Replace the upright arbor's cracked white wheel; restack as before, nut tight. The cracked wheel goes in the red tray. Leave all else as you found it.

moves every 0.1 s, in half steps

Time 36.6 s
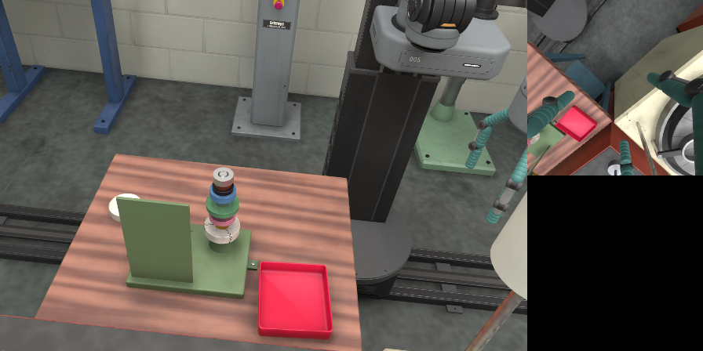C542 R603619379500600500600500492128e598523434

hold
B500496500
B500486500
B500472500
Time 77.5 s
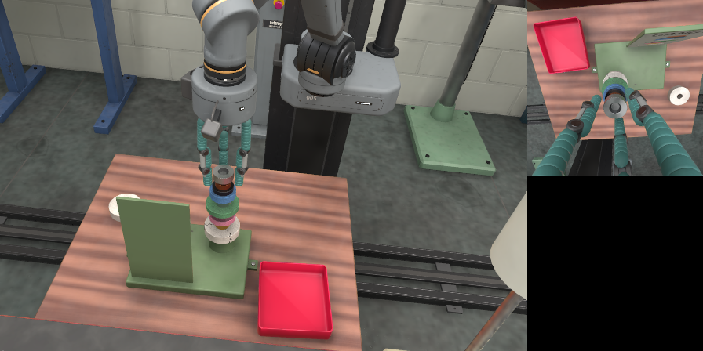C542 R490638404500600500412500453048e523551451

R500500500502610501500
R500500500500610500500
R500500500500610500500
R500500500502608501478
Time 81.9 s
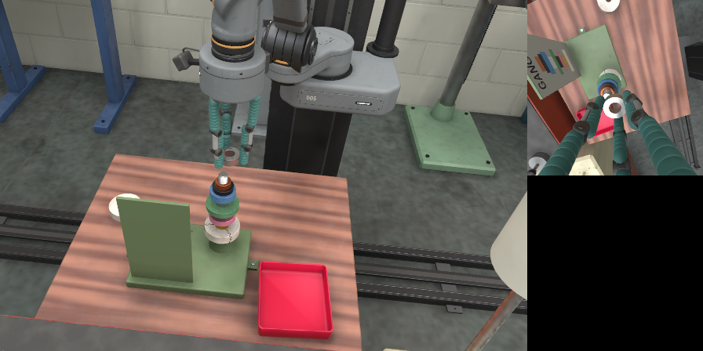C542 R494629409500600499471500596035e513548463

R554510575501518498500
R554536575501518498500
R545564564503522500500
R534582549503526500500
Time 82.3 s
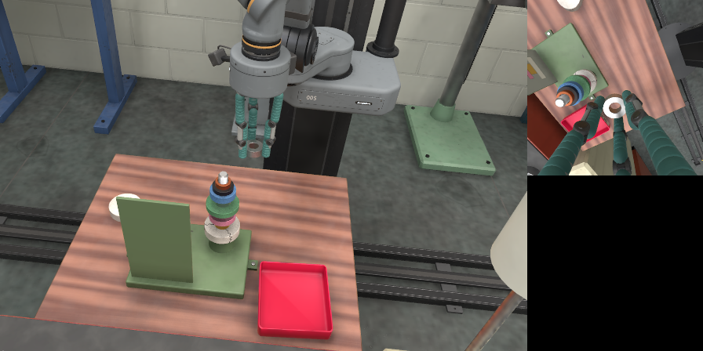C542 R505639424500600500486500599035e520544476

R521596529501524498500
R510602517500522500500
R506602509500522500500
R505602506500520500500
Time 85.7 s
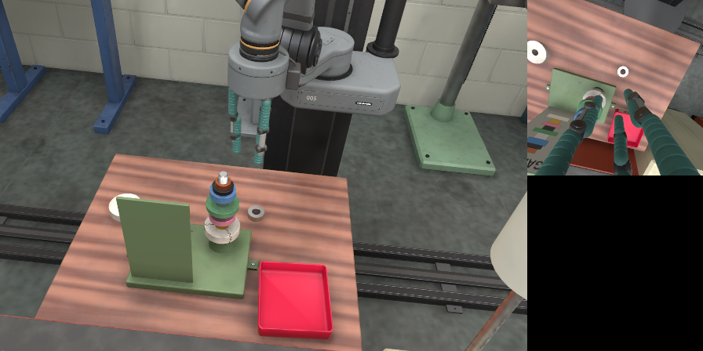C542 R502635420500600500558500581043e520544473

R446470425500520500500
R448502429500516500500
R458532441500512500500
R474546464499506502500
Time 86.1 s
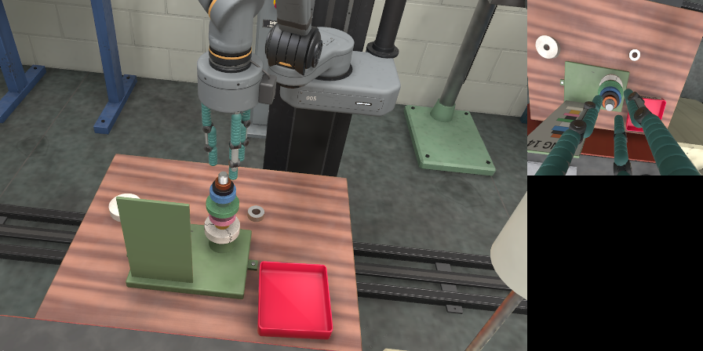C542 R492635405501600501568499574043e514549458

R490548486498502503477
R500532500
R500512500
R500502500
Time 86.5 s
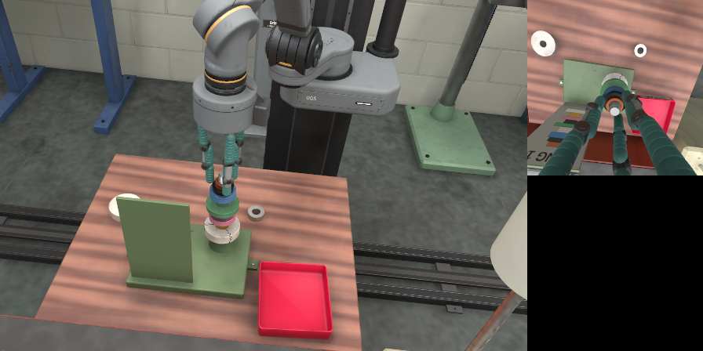C542 R491642404500600500568500573031e513550456

hold
hold
hold
R500500500500500500492
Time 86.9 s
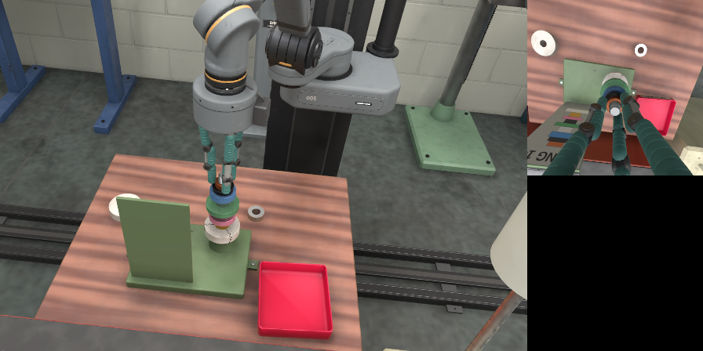C542 R491642404500600500568500573026e513550456

hold
hold
R500472500
R500444503
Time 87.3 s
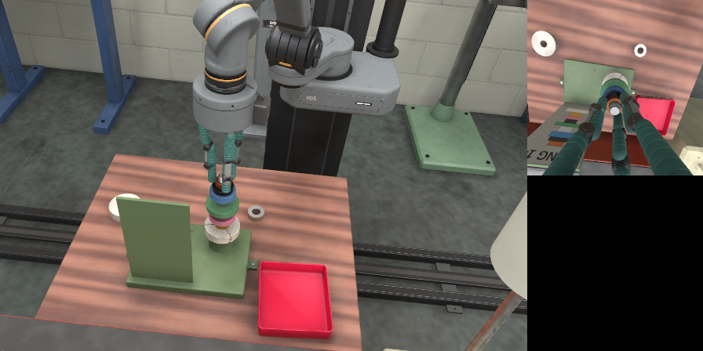C542 R491639404500600500568500573026e513550457

R502434518
R503440541
R505472572501500498500
R507510593
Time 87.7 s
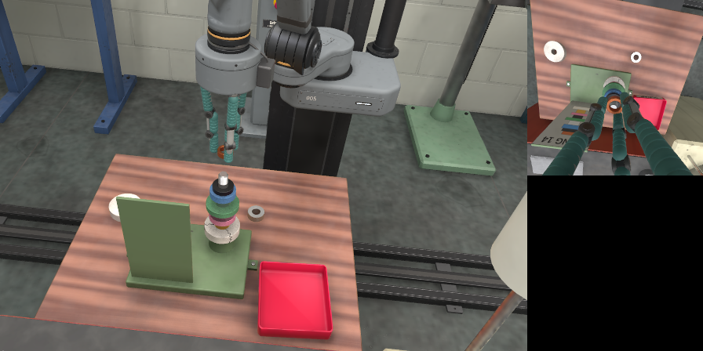C542 R491628410499600499568501573026e515546467

R505548589
R504574571
R502594546
R501602523
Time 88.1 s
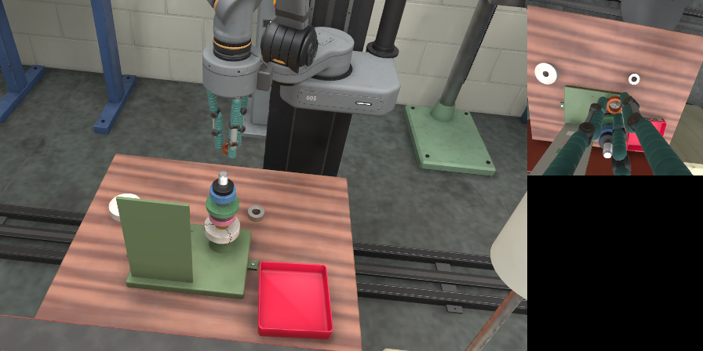C542 R492643428500600500568500573026e516544476

R501606508
R500606503
R500606503
R499606502
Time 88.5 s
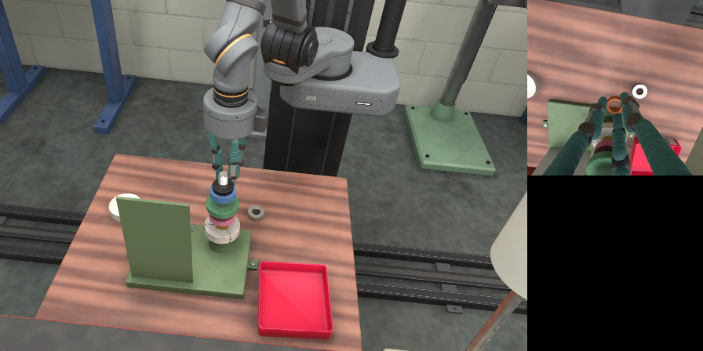C542 R493667430501600500568499573026e510548464

R500602500
R500592500
R498568499
R498540499499500502514
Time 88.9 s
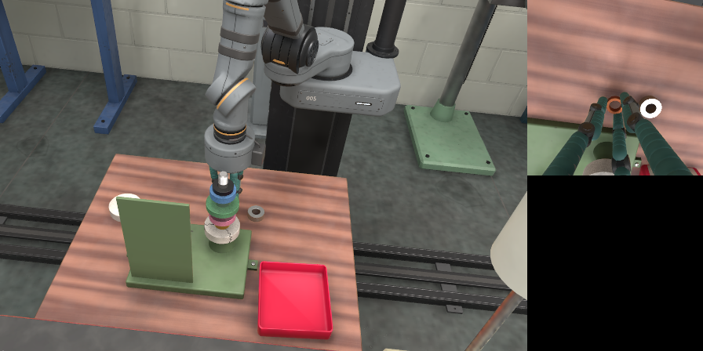C542 R492687430501600500568500573026e502557449

R500518500
hold
hold
hold
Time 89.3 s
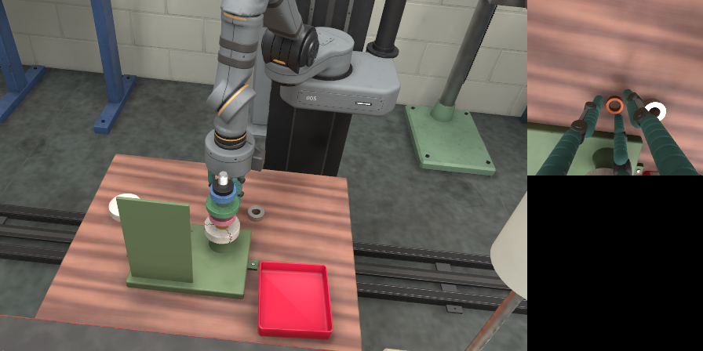C542 R492689430500600500568500573040e502559447

hold
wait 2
R500476500
R500450500
R500424500
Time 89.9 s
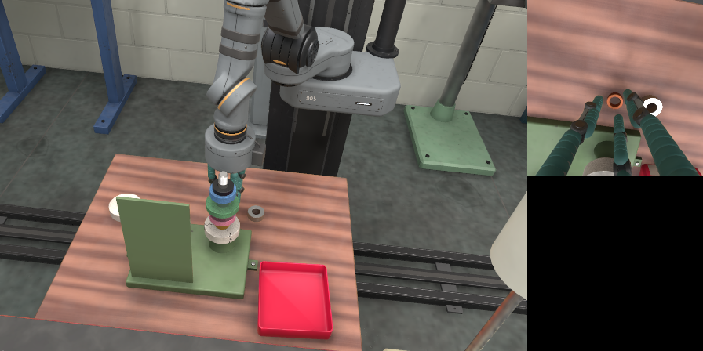C542 R492684430500600500568500573040e504555451

R500408500500500500514
R500402500
R500400500501500498500
R500400500
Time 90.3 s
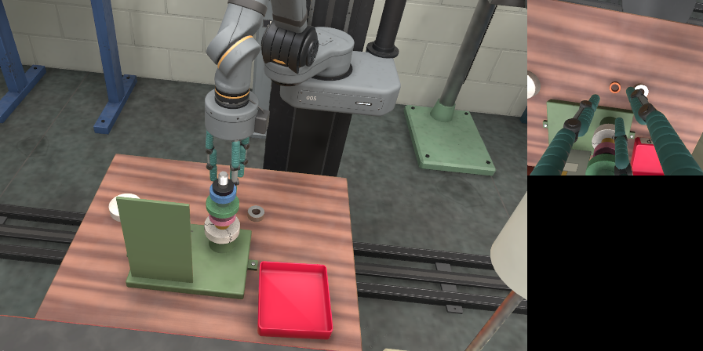C542 R492662430500600499568501573055e512547467

R501400498
R500402490
R499406477
R496420453
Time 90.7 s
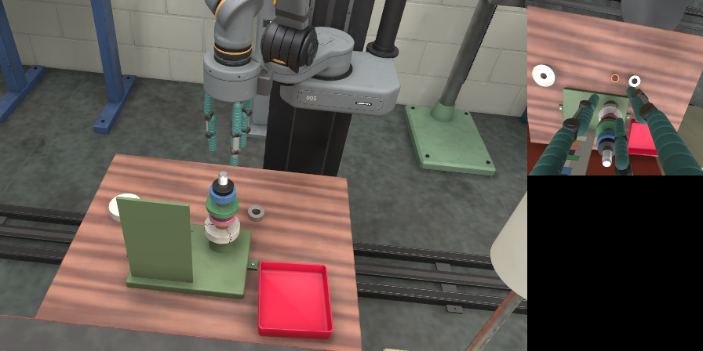C542 R492641428500600499568501573054e517544477

R495436431
R495460413
R494484408
R494522425
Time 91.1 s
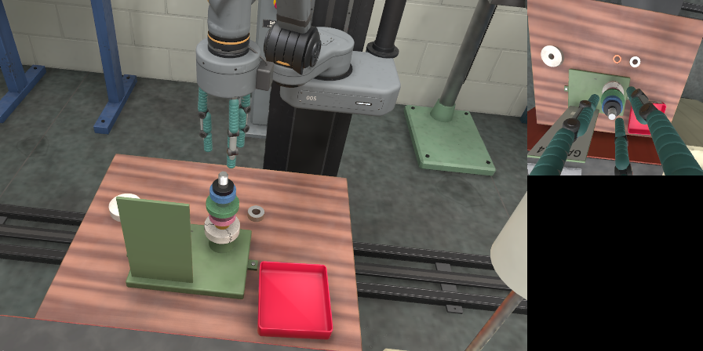C542 R491631411500600500568499573054e515547464

R495552448
R497560473
R500554490497500500477
R500534500
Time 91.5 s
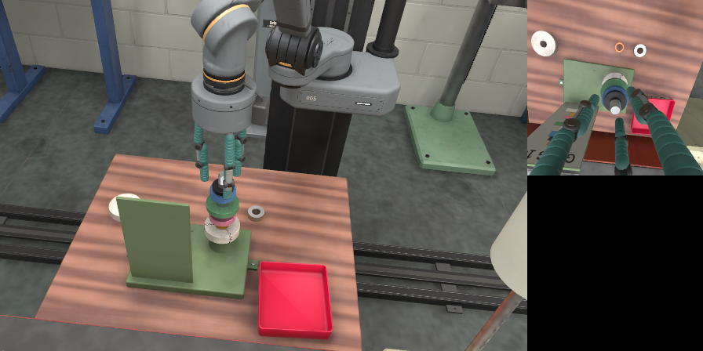C542 R490641404501600501568499573054e512551455

R500512500
R500502500
hold
hold
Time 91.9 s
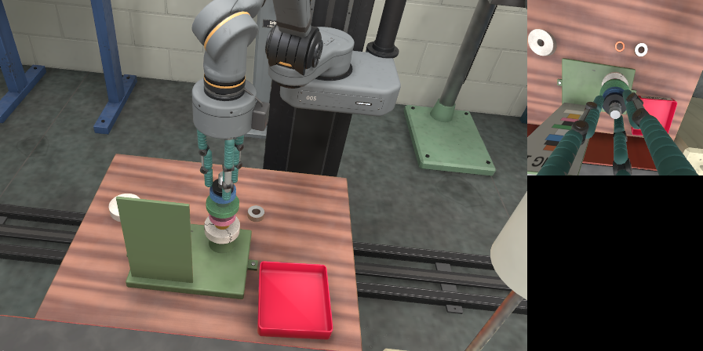C542 R491644404500600500568500573038e512551455

R500476500500500500492
R500450500
R498426506
R492422519
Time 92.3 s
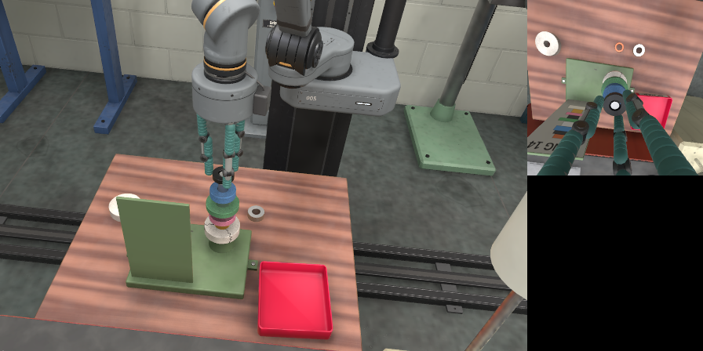C542 R491637404500600500568500573038e513549458

R476448544
R462486571
R455518584
R458540580
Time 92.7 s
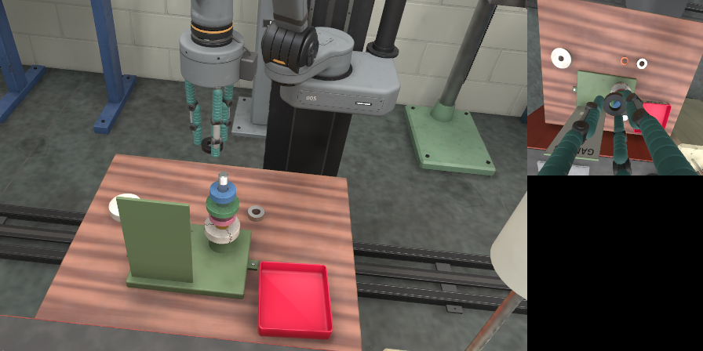C542 R483629417500600499568501573038e512546469

R468564563
R476582547
R485594528
R491598516
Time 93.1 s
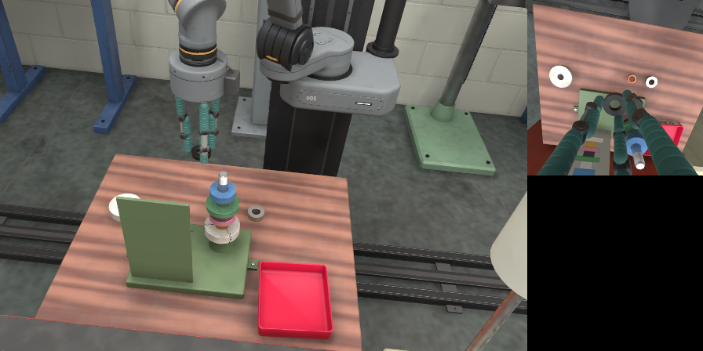C542 R478644428501600500568500573038e508546472

R496598509
R495598507
R495598507
R495598507
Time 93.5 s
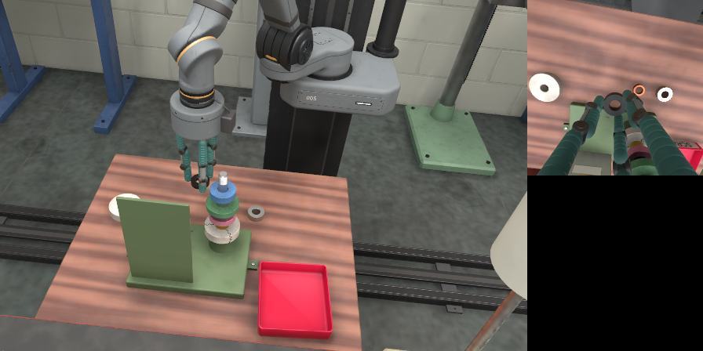C542 R477666430501600500568500573038e500551463

R497594505
R499584502
R500560500
R500536500500500500515
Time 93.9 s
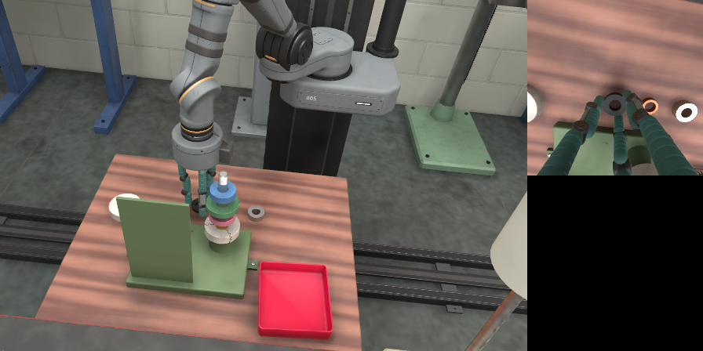C542 R476687431500600500568500573038e492560452

R500514500
hold
R500500500
hold
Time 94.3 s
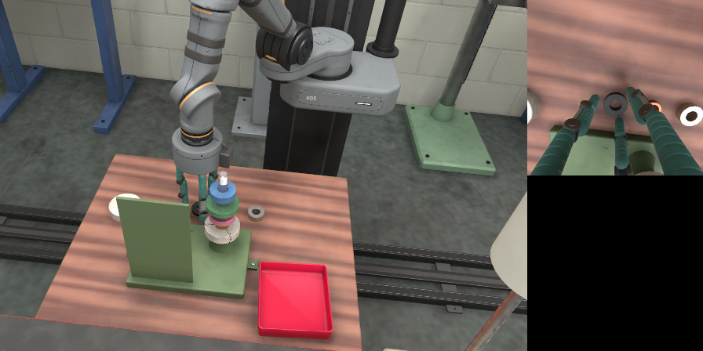C542 R476689431501600500568500573053e491561451

hold
hold
R500474500
R500444500
R501418498
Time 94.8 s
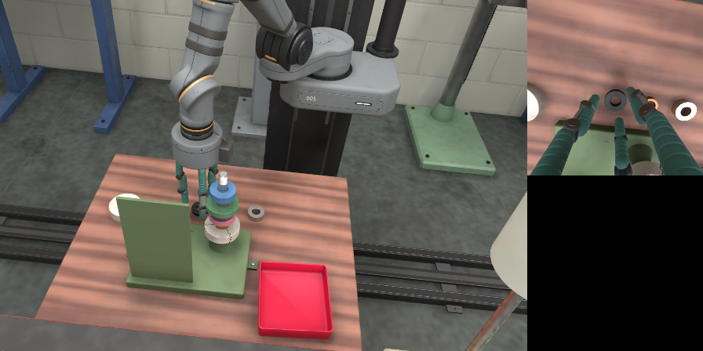C542 R476683431500600500568500573053e494558455

R502402497500500500510
R502396497
R503394495
R505394493
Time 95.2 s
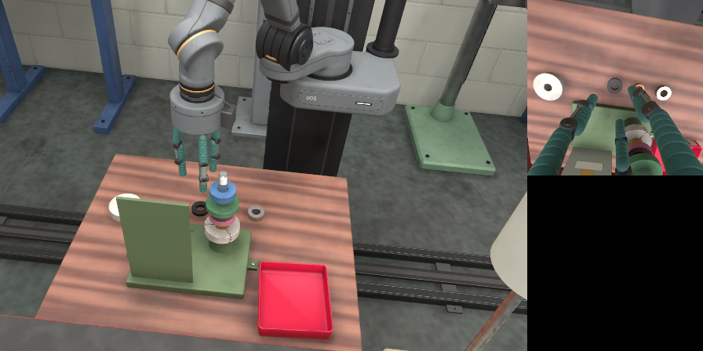C542 R477661430500600499569500573063e504548467

R505396489
R511400478
R518406464
R530426443
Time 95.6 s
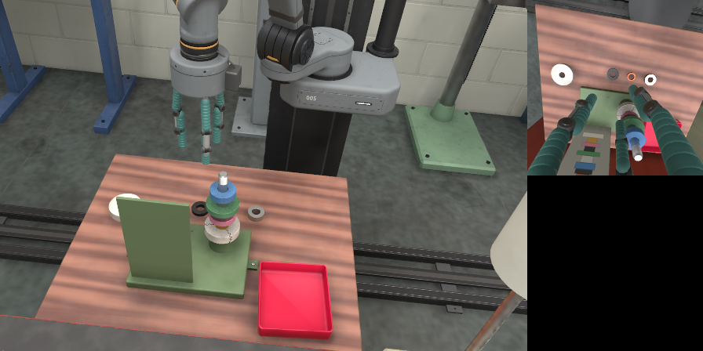C542 R479639426500600499569500573063e510546473

R540446423
R545472412
R545498412
R532538437
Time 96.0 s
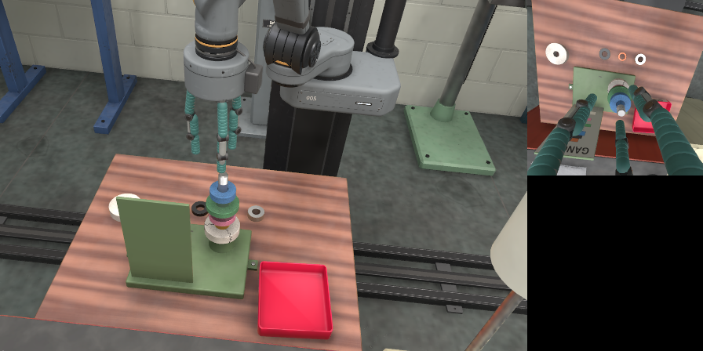C542 R488632408500600500569499573063e513548461

R518570464
R508574486
R502560497497500500477
R500536500
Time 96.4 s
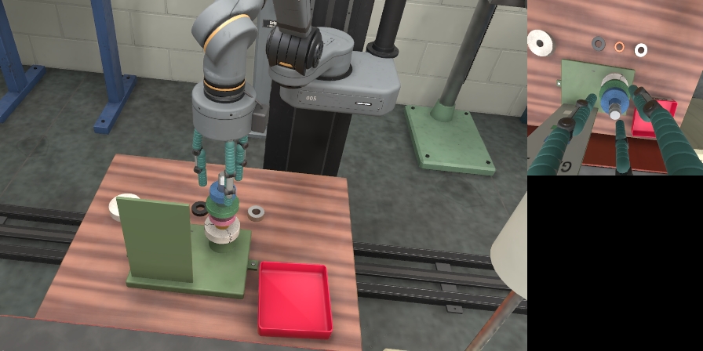C542 R491646404500600500568500573063e512551454

hold
R500502500
hold
hold
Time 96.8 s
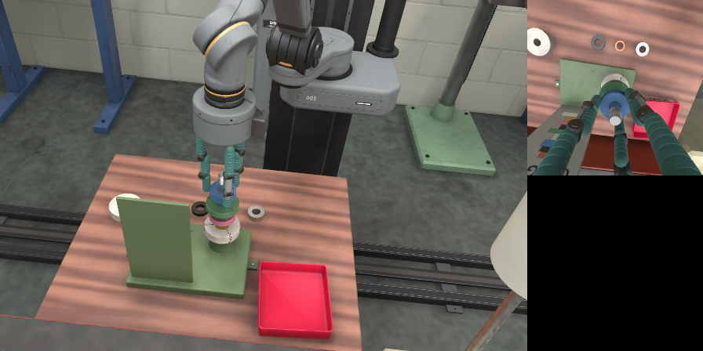C542 R491647404500600500569500573047e512551454

hold
R500500500500500500492
hold
hold
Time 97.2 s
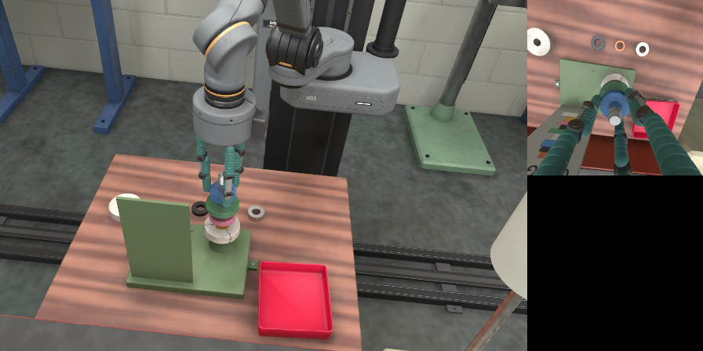C542 R491647404500600500568500573046e512551454

R500476500
R500448500
R500422500
R503412507
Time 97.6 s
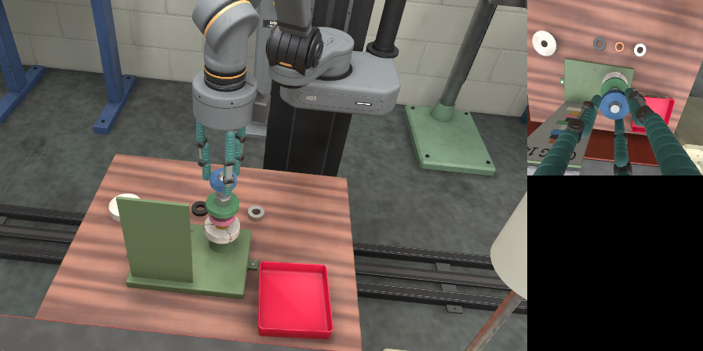C542 R491637404500600499568500573046e513550457

R516430529
R528458554
R540488575
R546514584
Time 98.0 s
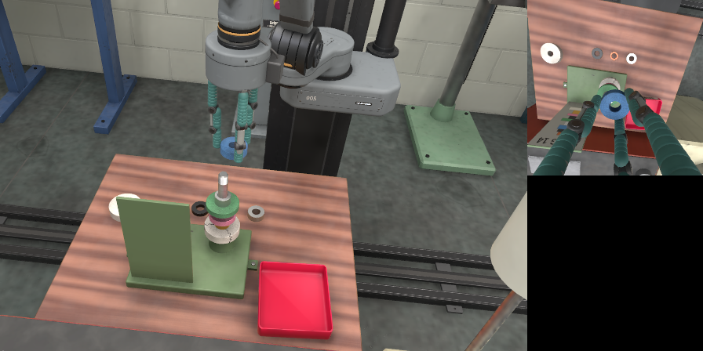C542 R496627414500600499568501573046e519545469

R544538583
R540554575
R535568564
R531580554
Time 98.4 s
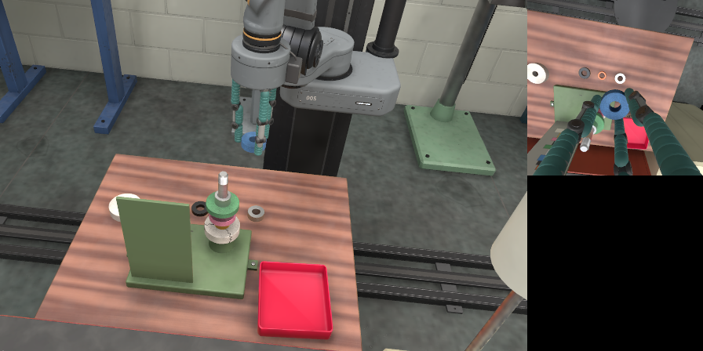C542 R505639430500600499569501573046e524543483

R523586543
R519584535
R513560524
R507534515
